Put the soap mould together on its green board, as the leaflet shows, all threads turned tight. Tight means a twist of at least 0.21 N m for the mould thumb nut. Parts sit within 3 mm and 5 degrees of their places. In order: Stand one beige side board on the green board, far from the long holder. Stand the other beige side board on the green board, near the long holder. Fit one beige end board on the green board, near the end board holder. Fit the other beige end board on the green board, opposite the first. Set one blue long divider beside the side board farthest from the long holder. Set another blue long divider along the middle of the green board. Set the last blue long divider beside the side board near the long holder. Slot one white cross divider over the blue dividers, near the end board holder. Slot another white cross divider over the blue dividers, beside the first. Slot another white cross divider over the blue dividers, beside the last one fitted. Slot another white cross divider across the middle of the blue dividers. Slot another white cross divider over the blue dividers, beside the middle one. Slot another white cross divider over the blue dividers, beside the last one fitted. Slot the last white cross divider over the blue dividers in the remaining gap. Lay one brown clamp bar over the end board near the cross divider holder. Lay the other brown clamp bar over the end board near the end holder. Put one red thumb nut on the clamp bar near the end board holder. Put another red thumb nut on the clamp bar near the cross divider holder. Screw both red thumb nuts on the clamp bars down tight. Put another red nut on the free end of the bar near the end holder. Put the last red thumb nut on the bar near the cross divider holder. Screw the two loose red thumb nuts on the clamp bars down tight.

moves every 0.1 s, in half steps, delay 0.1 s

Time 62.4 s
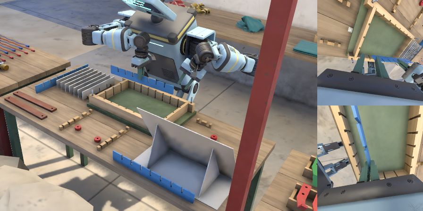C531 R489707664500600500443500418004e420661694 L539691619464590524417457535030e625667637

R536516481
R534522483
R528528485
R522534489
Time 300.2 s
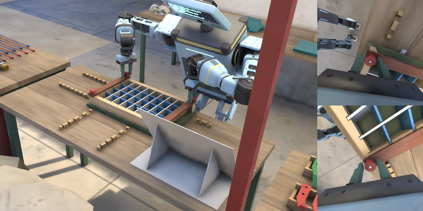C531 R465723707500600500427500432039e457666783 L556723643500600502463501407039e608676586

R500500500500396500500 L500500500498398500500
R500500500500398500500 L500500500500398500500
R500500500498398500500 L500500500500398498500e500498500
R500500500498398500500 L500500500500396498500
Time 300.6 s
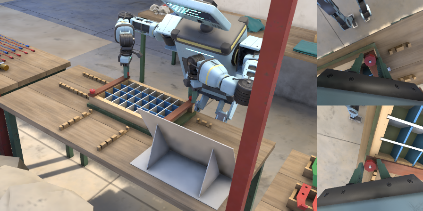C531 R465723707501600500506500400039e457666783 L556723643500600501548501412039e608677586

R500502500500396500500 L500500500498400500500
R500502500500396500500 L500500500500432500500
R500500500498398500500 L500500500500474500500
R500498500498398500500
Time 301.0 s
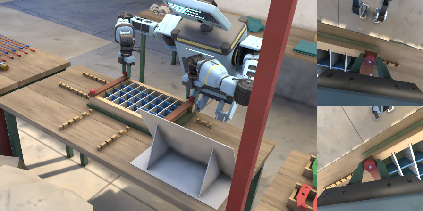C531 R465723707501600501569500427039e457666783 L556723643500600501584501446039e608677586

R500500500500400500500
R500500500500432500500
R500500500500474500500
hold
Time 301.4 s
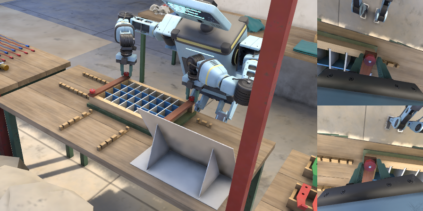C531 R465723707500600501598500478039e457666783 L556723643500600501584501446039e608677586

R500500500500500500461 L500500500500500500461
hold
hold
hold
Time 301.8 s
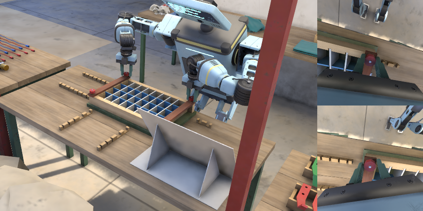C531 R465723707500600501598500478039e457666783 L556723644500600501584501446029e608677586

hold
hold
R500500500500502500500 L500500500500502500500
R500500500500534500500 L500500500500534500500
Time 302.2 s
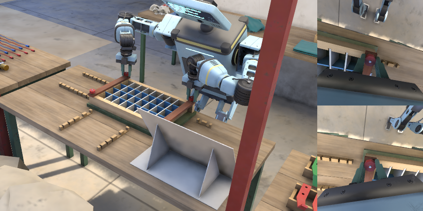C531 R465723707500600501598500478029e457666783 L556723643500600501584501446029e608677586

R500500500500574500500 L500500500500574500500
R502500500502596500500 L500500500502594500500
R502500500502600500500 L500500500502598500500e502492498
R502500500502600500500 L500500500502600500500
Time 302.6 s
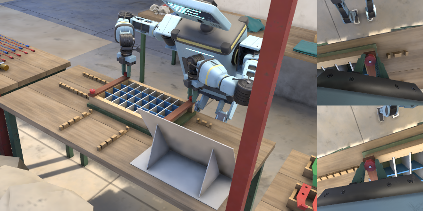C531 R465723707500600501571500429029e457665783 L556723643500600501543501410029e608677586

R502500500502600500500 L500500500502600500500
R502500500502600500500e498508498 L500500500502598500500
R502500500502602500500 L500500500502598500500e504498498
R502500500502602498500 L500500500504600500500
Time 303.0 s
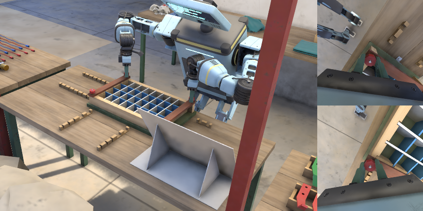C531 R465723707500600500502500400029e457665783 L556723643500600500470500405029e607676586

R502500500502600498500 L500500500504600500500
R502500500502600498500 L500500502504600500500
R502500500502600498500e496510496 L500500502502600500500
R502500500502600498500 L500500502502598500500e502494498
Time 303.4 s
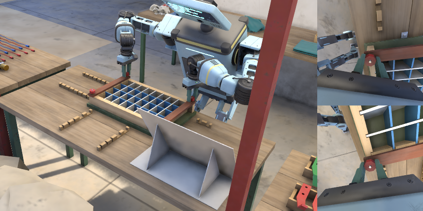C531 R465723707499600499432499426029e457664784 L556723643499600500412499452029e608676586

R502500500502602498500 L500500502504600500500
R502500500502602498500 L502500502504600498500
R502500500502600496500 L502500502502598498500
R500500500502600496500 L502500502502598500500
